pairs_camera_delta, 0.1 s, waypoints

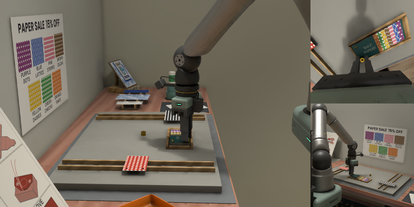R 90 93 1129, 1 97 24, 45 -22 86, 14. Base. Camera 422, -1 -97 -24

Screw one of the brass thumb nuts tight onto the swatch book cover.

position x=+0 y=+1 z=+0 rotation rx=+0.0 ry=-0.4 rz=-0.2 grip=+10 | base forward=+0 left=+0 turn_left=+0.0
